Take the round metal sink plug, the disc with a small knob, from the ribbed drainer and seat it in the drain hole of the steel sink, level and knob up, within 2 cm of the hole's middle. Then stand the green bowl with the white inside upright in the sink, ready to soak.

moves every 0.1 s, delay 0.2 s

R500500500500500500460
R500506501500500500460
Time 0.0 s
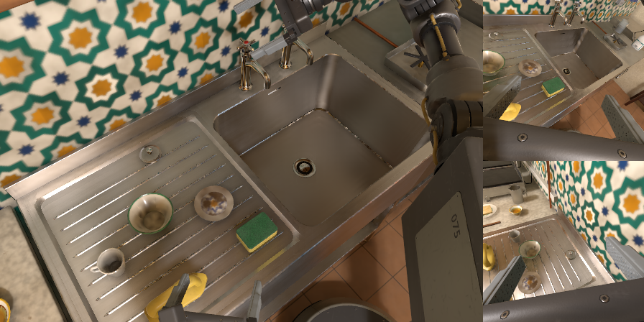C556 R506627418413547485472477593110e611630448 L495656298521546586598484485110e499651186

R499516502499500500460
R496530504498501500460
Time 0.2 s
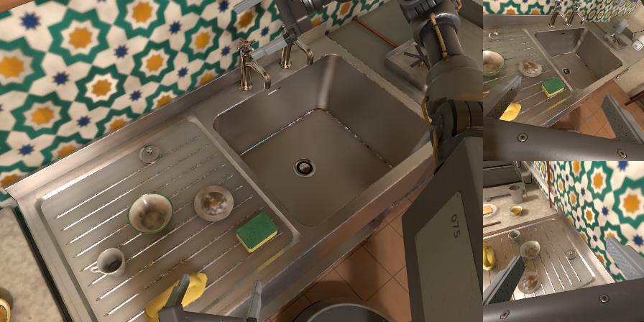C556 R506627418413547485472477593110e611630448 L495656298521546586598484485110e499651186

R493543505497502500467
R490551506497502500500
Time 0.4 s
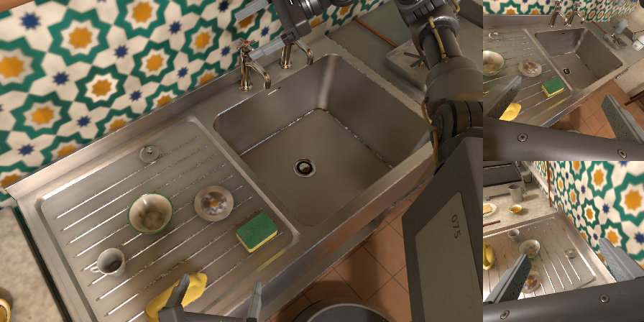C556 R505632418413547485472478593086e611633448 L495656298521546586598484485110e499651186

R486555505497502500500
R482555503497503500500
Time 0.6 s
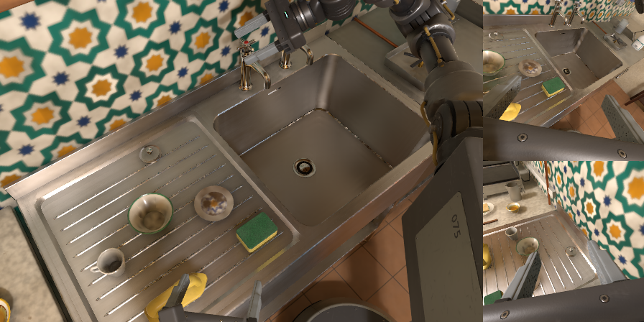C556 R504641419413546485473480594060e612640447 L495656298521546586598484485110e499651186

R479555501497504499500
R475551501497505499500
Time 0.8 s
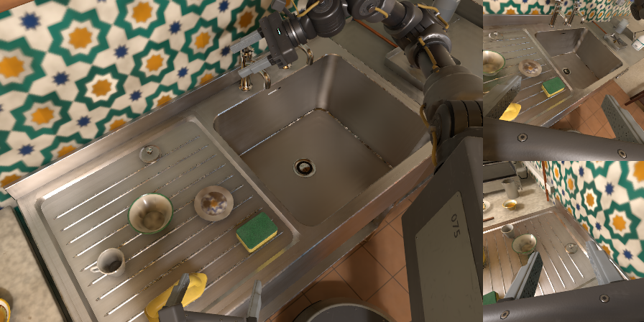C556 R500652421412546486475482595060e612648446 L495656298521546586598484485110e499651186

R470550500497506499500
R467548500497506498500
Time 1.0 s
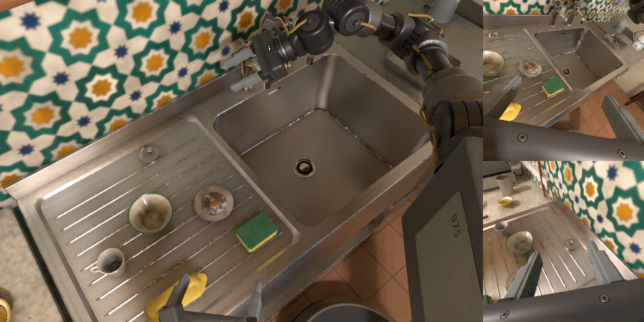C556 R496664421412546487477484596060e612653445 L495656298520546586598484485110e499651186

R464546499496507498500
R460543498496507498500
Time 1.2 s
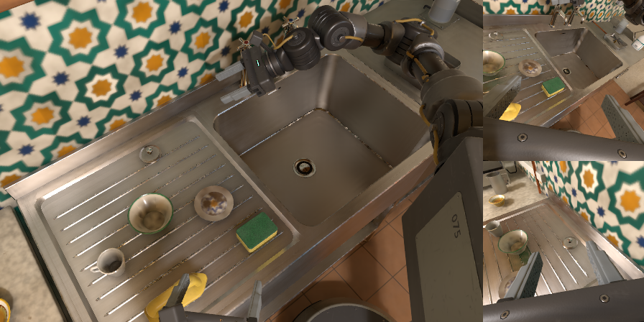C556 R489674421412547490481487597060e609656444 L496656298520546586598484485110e499651186

R458541496497508497500
R456539496497508496500
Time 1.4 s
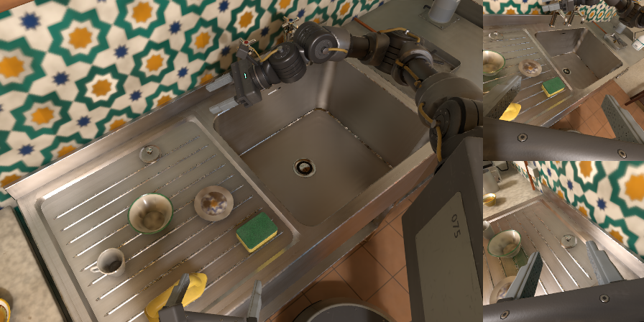C556 R482683421413548492486490598060e603661442 L495656298520546586598484485110e499651186

R455537496497509496500
R453535496497509496500
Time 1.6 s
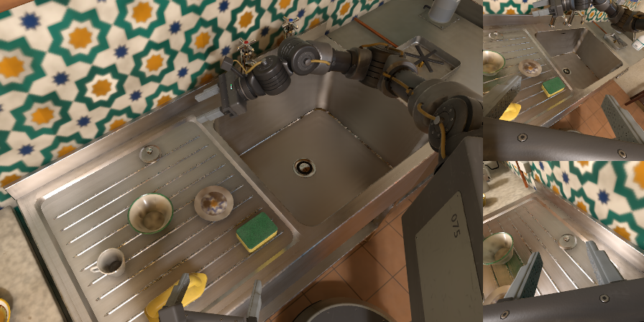C556 R473692420414550496491492599060e595670438 L495656298520546586598484485110e499651186

R452534496496509496500
R454532497497509496500
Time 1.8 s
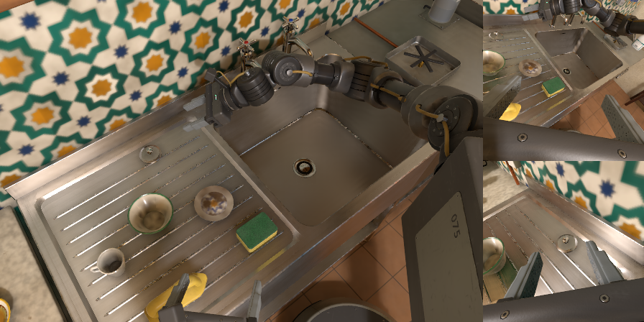C556 R464700419415553500496495600060e585677433 L495656298520546586598484485110e499651186

R458530498497508496500
R466526499498506497500e466509475
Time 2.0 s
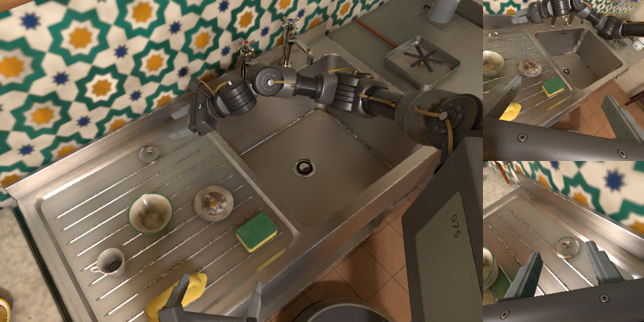C556 R454707419417555503502498600060e576682427 L495656298520546586598484485110e499651186

R475522500499504498500e476507480
R486515501
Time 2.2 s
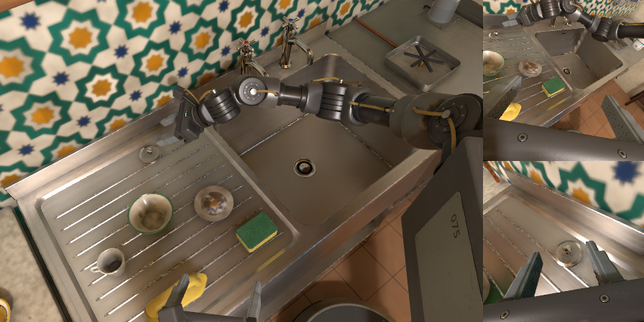C556 R446713418419558506507499600060e567684422 L495656298520546586598484485110e499651186

R494505502500502500500
hold
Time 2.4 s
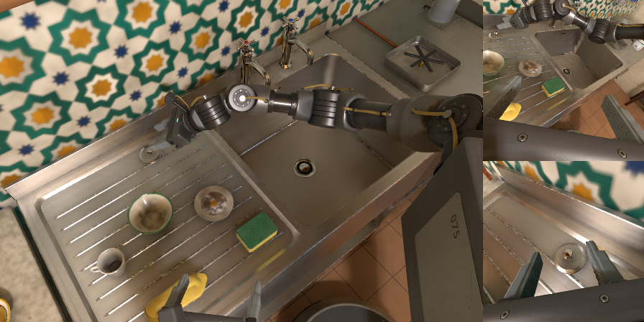C556 R441718418420559507509500600060e561686417 L495656298521546586598484485110e499651186

hold
hold
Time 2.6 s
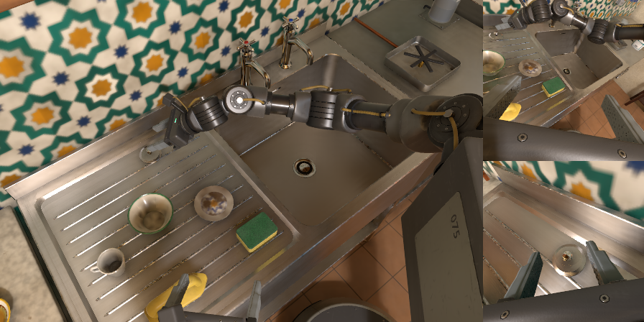C556 R440718418420559508510500599060e560686416 L495656298521546586598484485110e499651186

R497507500
R494515500
R490523500
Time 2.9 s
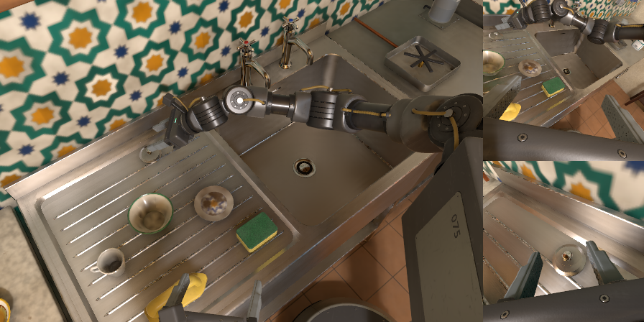C556 R441718418420559509510500599060e560686416 L495656298521546586598484485110e499651186

R488525501
R489524501
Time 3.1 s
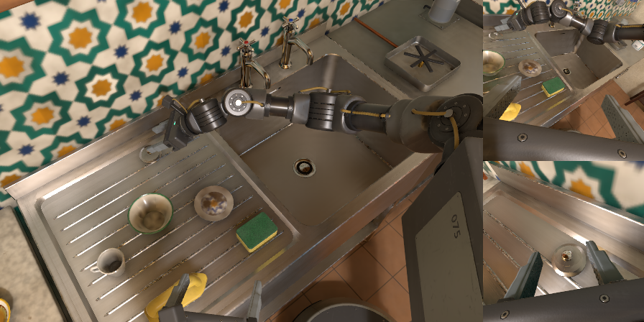C556 R439721418420559508510500599060e559687415 L495656298521546586598484485110e499651186

R490520500
R492516500500500500500
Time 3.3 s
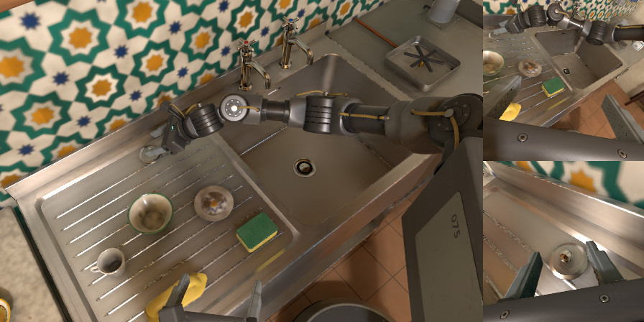C556 R437726419420559508510500599060e557687413 L495656298521546586598484485110e499651186

R494511500
R497505501
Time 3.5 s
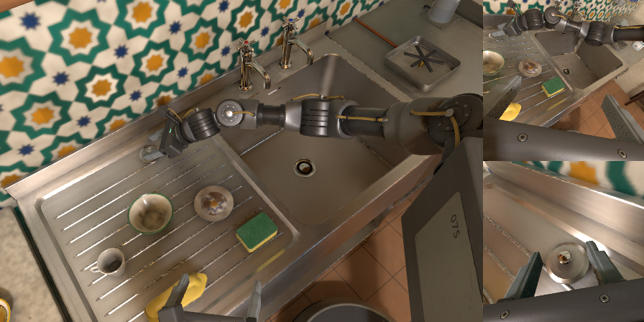C556 R435731419420559508510500599060e554688411 L495656298521546586598484485110e499651186

hold
hold
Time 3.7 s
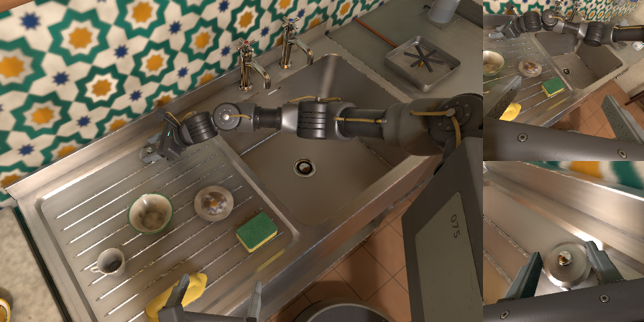C556 R433733419420559508510500599060e553688409 L495656298521546586598484485110e499651186

hold
R500500500500500500460
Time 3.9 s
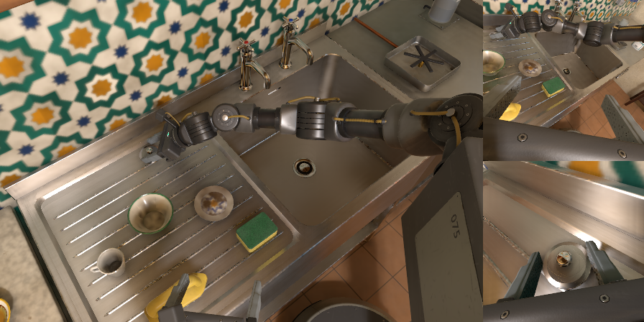C556 R433734419420559508510500599060e552688409 L495656298521546586598484485110e499651186

R500500500500500500460
R500500500500500500460
R500500499500500500460
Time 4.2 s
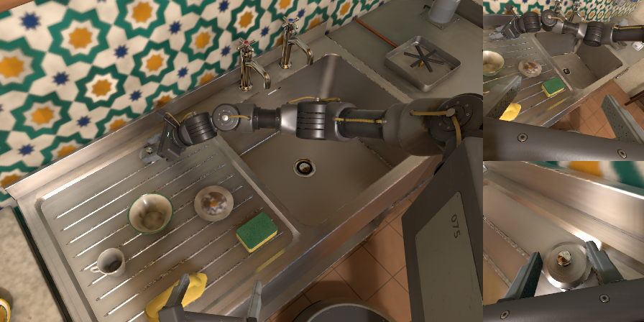C556 R433734419420559508510500599058e552688409 L495656298521546586598484485110e499651186

R500500500500500500471
hold
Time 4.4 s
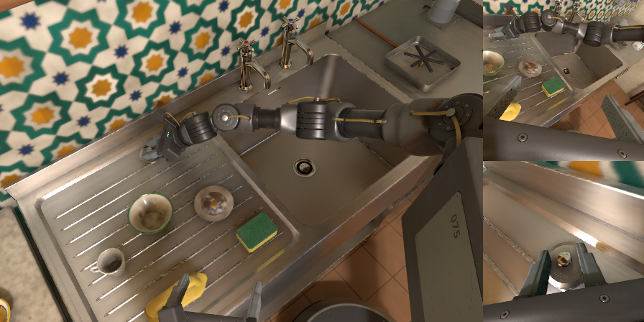C556 R433734419420559508510500599029e552688409 L495656298521546586598484485110e499651186

R500496500
R501489500
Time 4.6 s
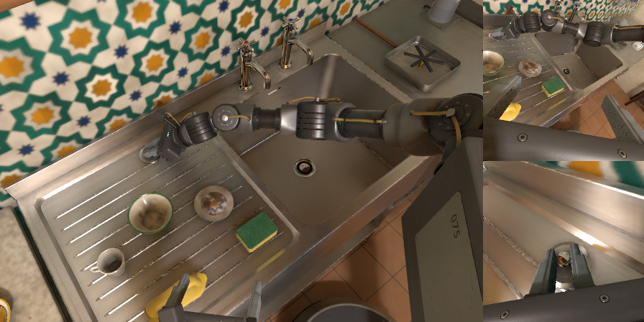C556 R433734419420559508510500599019e552688409 L495656298521546586598484485110e499651186

R502480500
R504473500
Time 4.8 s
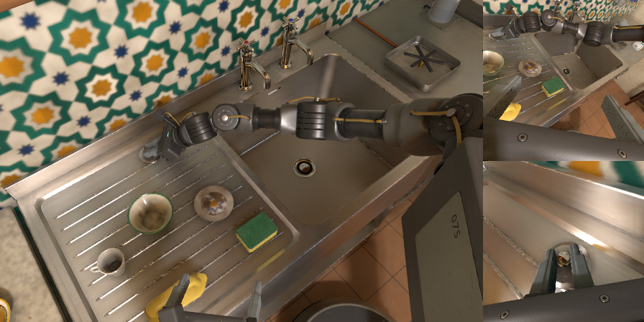C556 R433734419420559508510500599019e552687409 L495656298521546586598484485110e499651186

R505471500e506496508
R506474499
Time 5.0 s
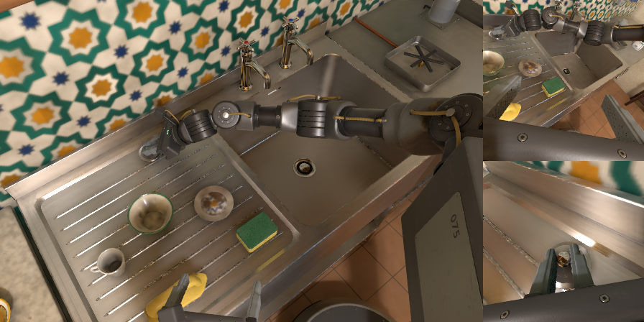C556 R433730419420559508510500599019e553687410 L495656298521546586598484485110e499651186

R505483499
R502492500
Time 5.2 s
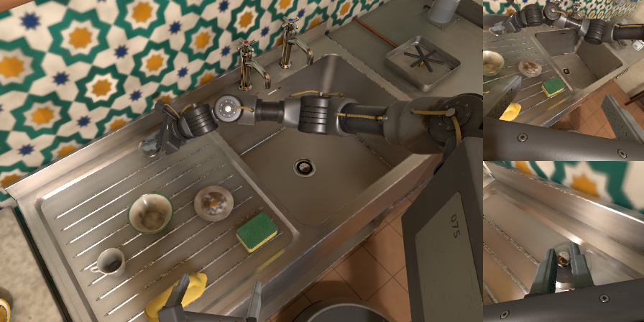C556 R434724419420559508510500599019e554686412 L495656298521546586598484485110e499651186

hold
hold
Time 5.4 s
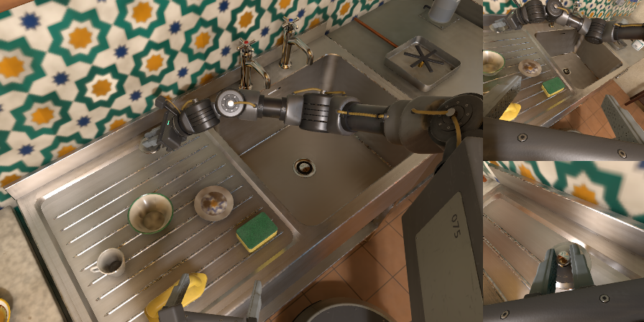C556 R436720418420559508510500599019e555685413 L495656298521546586598484485110e499651186

hold
R511492503500503500500
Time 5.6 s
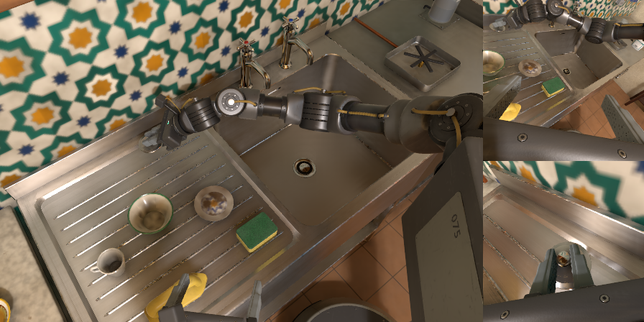C556 R435720418420559508510500599019e555685414 L495656298521546586598484485110e499651186

R523484507500508500500
R537479511500512500500
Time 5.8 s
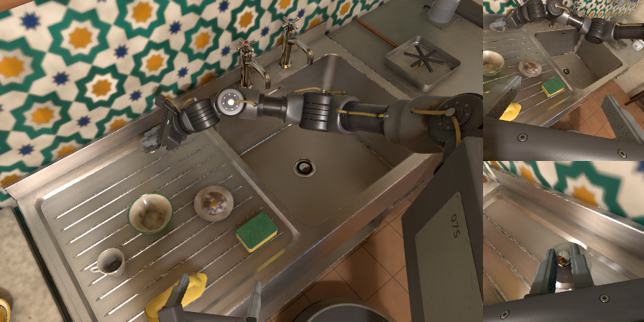C556 R435720418420559508510500599019e555685414 L495656298521546586598484485110e499651186

R547481513500515499500
R554485516500518499500e539509513
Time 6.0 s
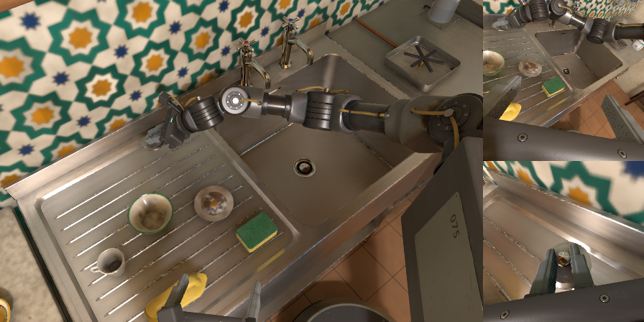C556 R440717420420559512515500599019e559686416 L495656298521546586598484485110e499651186

R557490516500519499500e539510510
R559496516499520499500e539509508
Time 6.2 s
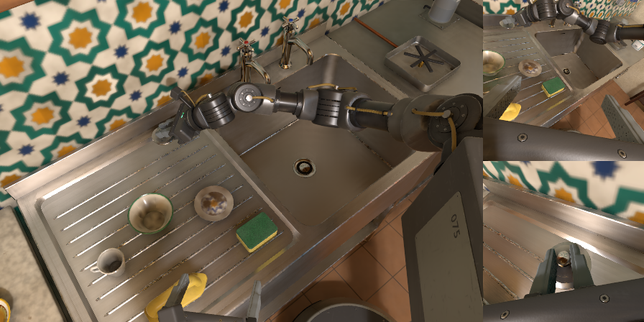C556 R449713422422560520525500597019e566687419 L495656298521546586598484485110e499651186

R559500517500520499500e537508506
R559505517500520499500e538509503
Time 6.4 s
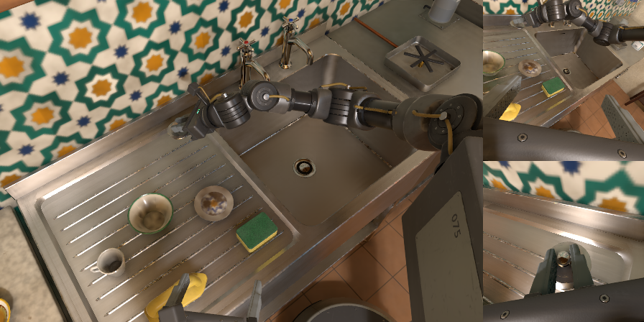C556 R461711425426560530537500593019e574689421 L495656298521546586598484485110e500651186

R559509517500521499500e538509501
R559513517500521500500e540501504
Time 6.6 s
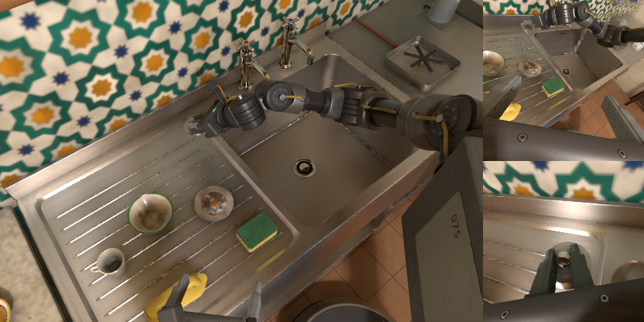C556 R472710428431561540550500587019e582690423 L495656298521546586598484485110e500651186

R559516517500520500500e540492512
R557520516500520500500e536477521
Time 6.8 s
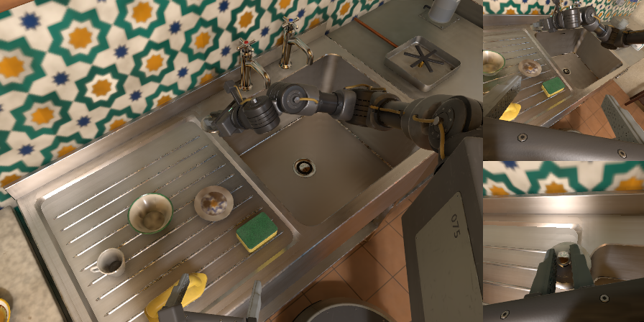C556 R484712432437561549561500579019e590692423 L495656298521546586598484485110e500651186

R555524516500519499500e527468526
R554529515500519499500e519463526
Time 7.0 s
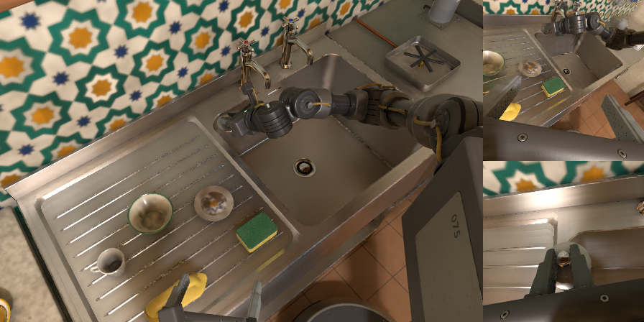C556 R496715435445561557572501569019e599691425 L495656298521546586598484485110e499651186

R552531515501518499500e511466521
R550536513500518500500e504475515
